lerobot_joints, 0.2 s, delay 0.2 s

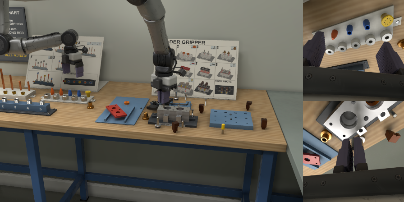R joints 0 80 -56 94 66 -36 23, 237 -557 104, 0 0 -100, -1 -100 0, 6. L joints -12 3 -49 111 -7 -101 47, 200 -11 125, 0 0 -100, 0 -100 0, 94. Torso joints 602. Base. Camera -745 -1335 573, 71 61 -36, 65 -76 0
{"right_j1.pos": -0.4, "right_j2.pos": 79.7, "right_j3.pos": -56.2, "right_j4.pos": 94.2, "right_j5.pos": 66.0, "right_j6.pos": -36.2, "right_j7.pos": 22.8, "right_grip.pos": 7, "left_j1.pos": -12.3, "left_j2.pos": 2.8, "left_j3.pos": -48.5, "left_j4.pos": 110.9, "left_j5.pos": -7.4, "left_j6.pos": -100.6, "left_j7.pos": 46.8, "left_grip.pos": 100, "t1.pos": 601.8, "forward.pos": 0.0, "left.pos": 0.0, "turn_left.pos": 0.0}

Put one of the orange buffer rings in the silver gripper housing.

{"right_j1.pos": -6.6, "right_j2.pos": 75.8, "right_j3.pos": -57.9, "right_j4.pos": 96.5, "right_j5.pos": 50.6, "right_j6.pos": -32.3, "right_j7.pos": 36.8, "right_grip.pos": 0, "left_j1.pos": -12.3, "left_j2.pos": 2.8, "left_j3.pos": -48.5, "left_j4.pos": 110.9, "left_j5.pos": -7.5, "left_j6.pos": -100.6, "left_j7.pos": 46.8, "left_grip.pos": 100, "t1.pos": 601.8, "forward.pos": 0.1, "left.pos": 0.0, "turn_left.pos": 0.0}
